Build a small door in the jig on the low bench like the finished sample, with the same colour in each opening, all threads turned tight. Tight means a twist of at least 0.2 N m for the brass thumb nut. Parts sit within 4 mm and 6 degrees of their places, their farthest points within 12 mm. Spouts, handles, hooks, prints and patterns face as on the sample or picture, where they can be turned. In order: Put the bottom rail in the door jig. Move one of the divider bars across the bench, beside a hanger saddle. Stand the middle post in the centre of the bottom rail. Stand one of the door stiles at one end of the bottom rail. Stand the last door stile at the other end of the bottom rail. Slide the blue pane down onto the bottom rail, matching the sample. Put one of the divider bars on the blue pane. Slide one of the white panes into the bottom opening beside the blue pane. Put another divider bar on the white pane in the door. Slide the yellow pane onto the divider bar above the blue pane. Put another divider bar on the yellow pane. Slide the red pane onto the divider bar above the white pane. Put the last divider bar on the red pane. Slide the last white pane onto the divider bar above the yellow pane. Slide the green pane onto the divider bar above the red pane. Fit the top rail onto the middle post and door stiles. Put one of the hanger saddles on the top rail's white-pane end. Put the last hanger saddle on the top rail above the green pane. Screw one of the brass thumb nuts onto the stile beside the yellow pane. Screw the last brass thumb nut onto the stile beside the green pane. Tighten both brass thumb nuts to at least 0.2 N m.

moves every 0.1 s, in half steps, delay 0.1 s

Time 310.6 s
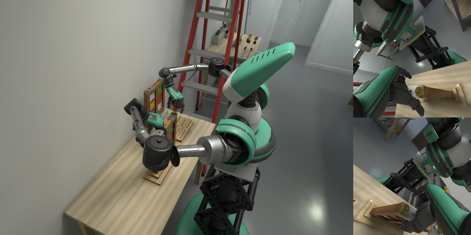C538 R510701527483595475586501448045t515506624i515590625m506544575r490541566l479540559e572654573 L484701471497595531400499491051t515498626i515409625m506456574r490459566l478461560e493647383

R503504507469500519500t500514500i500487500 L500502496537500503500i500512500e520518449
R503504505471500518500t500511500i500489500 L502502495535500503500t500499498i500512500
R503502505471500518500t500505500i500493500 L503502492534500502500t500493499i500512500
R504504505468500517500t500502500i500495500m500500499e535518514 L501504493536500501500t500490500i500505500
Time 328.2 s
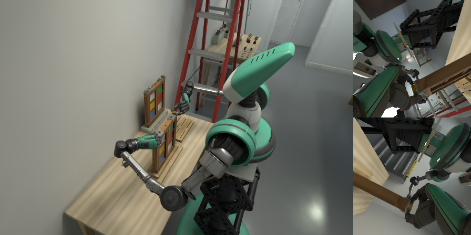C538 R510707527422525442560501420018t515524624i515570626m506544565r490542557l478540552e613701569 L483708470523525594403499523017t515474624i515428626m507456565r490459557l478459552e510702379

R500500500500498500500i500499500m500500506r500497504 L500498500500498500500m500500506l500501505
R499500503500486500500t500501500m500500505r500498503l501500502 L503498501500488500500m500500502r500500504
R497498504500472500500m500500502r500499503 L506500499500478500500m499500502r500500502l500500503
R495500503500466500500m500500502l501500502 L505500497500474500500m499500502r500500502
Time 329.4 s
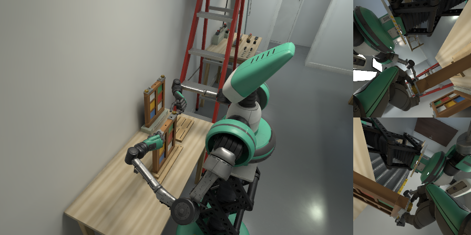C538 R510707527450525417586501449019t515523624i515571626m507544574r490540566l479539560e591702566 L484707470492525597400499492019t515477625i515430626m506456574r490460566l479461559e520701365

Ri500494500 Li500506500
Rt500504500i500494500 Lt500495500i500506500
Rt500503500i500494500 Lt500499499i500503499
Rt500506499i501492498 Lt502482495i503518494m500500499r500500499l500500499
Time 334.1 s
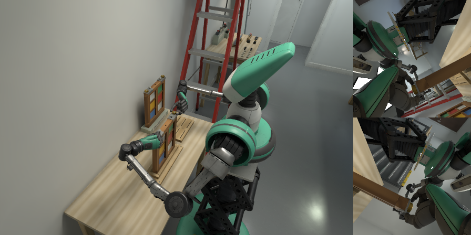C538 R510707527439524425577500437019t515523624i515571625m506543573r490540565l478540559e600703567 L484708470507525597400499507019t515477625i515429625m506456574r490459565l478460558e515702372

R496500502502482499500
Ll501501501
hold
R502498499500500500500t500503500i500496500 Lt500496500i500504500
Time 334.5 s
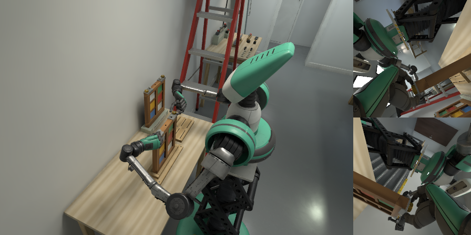C538 R509707527450525417586500449019t515523624i515571625m506543574r490540566l479539560e592701567 L484708470505525597400499506019t515477624i515429625m506456574r490460566l478460559e516702371

Rt500505500i500495500 Lt500495500i500505500
Ri500495500 Lt500495500i500505500
Rt500505500i500495500 Lt500495500i500505500
Rt500504500i500495500 Lt500495500i500503500
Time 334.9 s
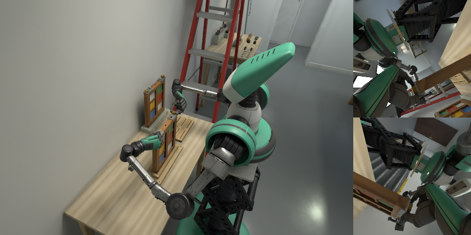C538 R510707527450525417586500449013t515527624i515567626m506543574r490540566l479539560e592701566 L484708470506525597400499506013t515473625i515433626m506456574r490460566l479461560e516702371

Rt500501500i500498500 Lt501491498i501510498l500500499
Rt502518494i503482493m500500499r500500499l500500499 Lt502475491i504526490m500500497r500500497l500500498
Rt504534485i506467484m500500497r500500497l500500497 Lt505461480i508539479l501500497
Rt505543477i508459476l501500497 L500500500500502500500t506458478i509542476m500500497r500500497
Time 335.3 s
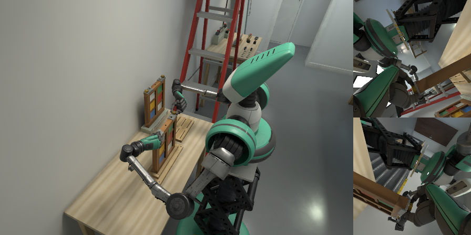C538 R510707527450525417586500449009t515529624i516564625m506544574r490540565l479539559e592701567 L484708470505525597400499506009t515470624i515435626m507456573r490460565l479461558e516702371

Rt505542478i508460477m500500497r500500497 L497498499500516500500t505457477i509543475m500500497r500500497l501499497
Rt505542478m500500497r500500497l501501497 L494498501500528500500t505458478m500500497r500500497
Ri508459476m500500497 L492500502500534500500t505459478m500500497r500500497l500500498
Rm500500497r500500497 L494500501500532500500t505461479i510545474m500500497r500500497l500500498
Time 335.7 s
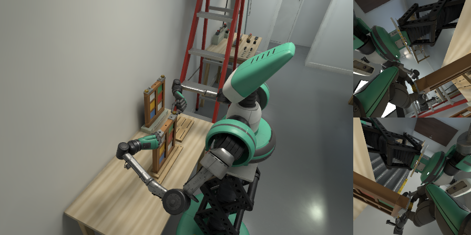C538 R510707527450525417586500449008t515531624i515564625m506544570r491540561l480539555e592701566 L483707470518525595402499519007t516467623i515434626m507456569r490460561l479460555e512702376

Rt506540479m500500497r499500497l500500498 L498498501500520500500
Li509545474m500500497r500499497l500499498
Rm500500497r500501497l500500498
Lm500500497l500499498
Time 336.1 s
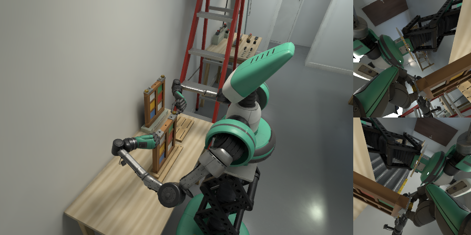C538 R510707527450525417586500449008t515531624i516564625m506544566r490540558l479540553e592701567 L483707470530525592405499531006t516467623i515435625m507456566r491459558l479460553e508702383

Lm500499498r499499499
R500500500500504500500m500501498r499501499l500501499 L501500502500498500500
R502500499500518500500 L503500501500490500500
R505500496500530500500 L504500500500486500500t504461479m500500499r500499499l500499499
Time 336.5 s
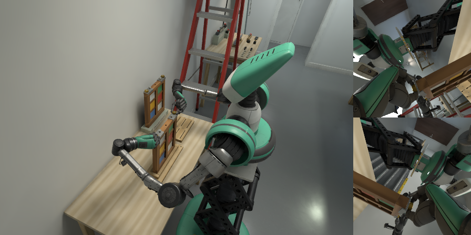C538 R509707527448525418584500446008t515531624i516564625m506544564r490541557l479540552e592701567 L483707470528525593404499529007t516467623i515435625m507455563r490458557l479459551e508702383

R508500494500534500500r500502499l500501499 L507500501500490500500
R506500495500530500500
R502500499500516500500
R498500501 L499500503
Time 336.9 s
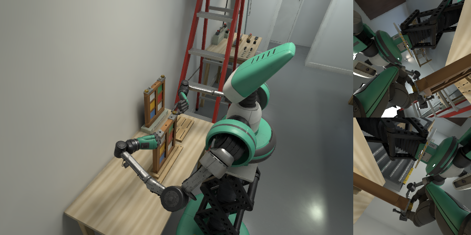C538 R510707527431525432570501429009t515530624i516563624m506545563r490543556l478542551e606702568 L484707470523525594403499523007t515467623i515435625m507455562r490458556l478458551e510703379

Rt506542478i508460478
hold
hold
Rt503529488i505472488 Lt503473489i506531487
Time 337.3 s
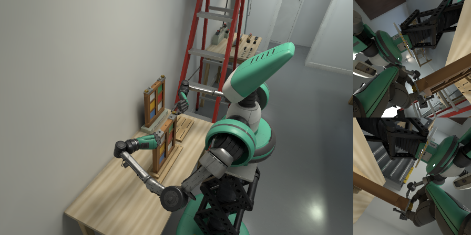C538 R510707527431525432571501429009t515530624i515563624m506545563r490543556l478542550e605702568 L483708470523525594403499523007t515467623i515435625m507455562r490458556l478458550e510703379

Rt501507498i501493498 Lt500493498i501508498
Rt500499500i500501500 Lt500501500i500499500
Ri500502500 Li500498500
Rt500499499i500502500 Lt500500499i500498500
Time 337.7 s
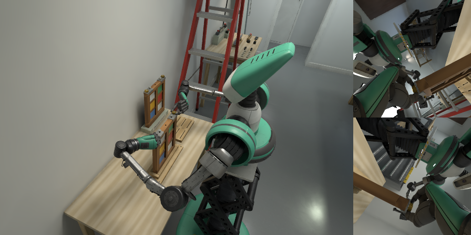C538 R510707527431525432570501429012t515528624i515565625m506545563r490543556l478542550e605702568 L483708470523525594403499523010t515470624i515434625m507455562r490458556l478458550e510703379

Rt500499500i500502500 Lt500501500i501498500
Rt500493499i500506500m500499503r500499502l500499501 Lt500507500i501495500m500501503r500501502l500501501
Rt500495500i500507500m500500506r500496504l501498505 Lt500508500i500494500m500501507r500503503l501502505
Rt500497500i500505500m500500506r500499505l500499504 Lt500507500i500497500m500501509r500502506l500501504
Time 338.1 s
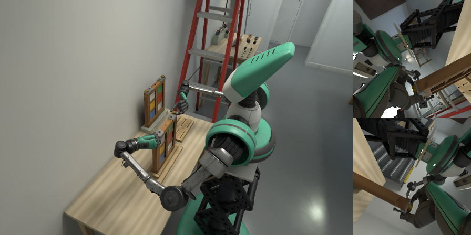C538 R510707527431525432570501429017t515524624i515569625m506544564r490543557l478541551e605702568 L483708470523525594403499524016t515473624i516430625m507456564r490458557l478459551e510703379

Ri499500501m500500506r500499503l501498504 Lt500502500i499501500l501502504
Ri500498501m500499505r500501505l500499504 Lm499500505r500500503l500501504
Rm500499504l501499504 Lr500500502l501501504
R500500500500496500500t500501500m500500502l500501503 L500498500500496500500i500501500r500500502e500494491
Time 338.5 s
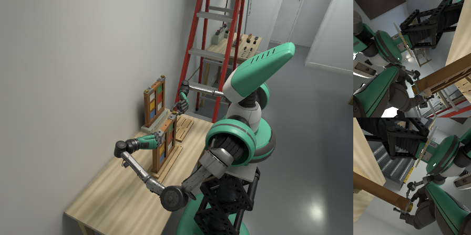C538 R510707527431525432570501429020t515523624i515571626m506543572r490541562l478539557e605702568 L483708470523525594403499524020t515477624i515429625m506457572r490460562l478461557e510703379

R499500503500484500500m500500502r500500502l501500502 L503498501500488500500m500500501r500500502
R496498502500472500500l500500501e448494498 L504500500500480500500r500500502l500500501
R494500501500466500500r500499501 L504500498500476500500r500500502
R495500503500470500500r500499501 L504500498500478500500
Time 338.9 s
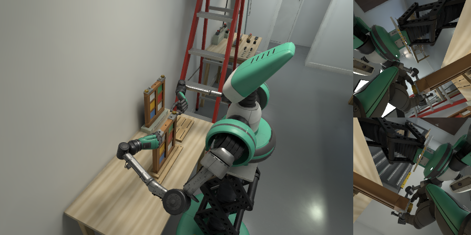C538 R510707527441525423580501440019t515523624i515571626m506543574r490541565l479539559e600702568 L484707470512525596401499513019t515477624i515429625m506457574r490460565l479461559e513702375

R498500501500482500500
hold
hold
Rt500503500i499495499 Lt500498501i500504500
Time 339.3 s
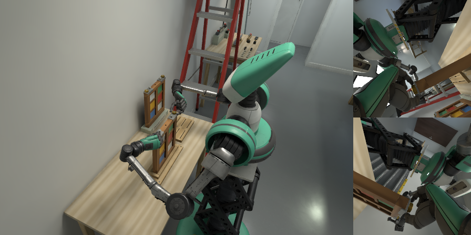C538 R510707527451525417586501449019t515523624i515571626m506543574r490540566l478539559e591701566 L484708470505525597400499506019t515477624i515429625m506457574r490460566l479461559e516702371

Rt500504500i499494499 Lt500497501i500505500
Rt500504500i500494500 Lt500496500i500505500
Rt500504500i500496500 Lt500495500i500505500
Rt500501500i500496500 Lt500494500i500501500
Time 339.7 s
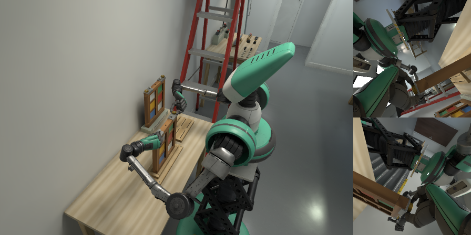C538 R510707527450525417586501449013t515527624i515565626m506543574r490540566l478539559e592701566 L484708470505525597400499506013t515473624i515433626m506457574r490460566l479461559e516702371

Rt500502499
Rt502520494i504480493m500500498r500500498l501501498 Lt500498499i500505499
Rt504536485i507466483m500500497r500500497 Lt501482494i503523493m500500499r500499499l500500499
Rt505542479i508460477m500500497l501500497 Lt504466485i507537483m500500497r500500497l501500497
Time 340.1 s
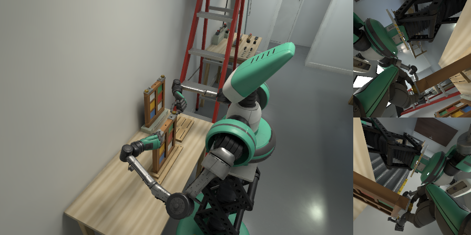C538 R510707527450525417586501449010t515528624i516563625m506543573r490540565l479539559e592701566 L484708470505525597400499506011t515471625i515434626m506457574r490460566l479461559e516702371

Rm500500497r500500497l500500497 Lt505458478i509543476
Rt505542479i508461477m500500497r500500497 L500500500500504500500i509541476m500500497r500500497
Ri508460477m500500497r500500497l500500498 L497500499500516500500t505458478i509542476m500500497r500500497l501499497
Rm500500497r500500497l501501498 L494500501500530500500i509543475m500500497
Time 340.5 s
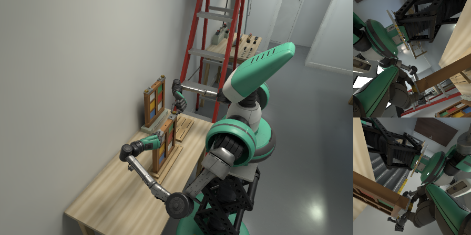C538 R510707527450525417586501449008t515530624i516563625m507543569r490540561l479540555e592701566 L484708470510525596401499511007t515468624i515435625m506457570r490460562l479461556e514702373

L493498503500534500500t505460479m500500497r500500497
Rt506541479m500500497r500501497l500501498 L495498503500530500500t505461479i510545474m500500497r500500497l500500498
L499500503500518500500
Rm500500497l500500498 Lm500500497r500499498l500500498
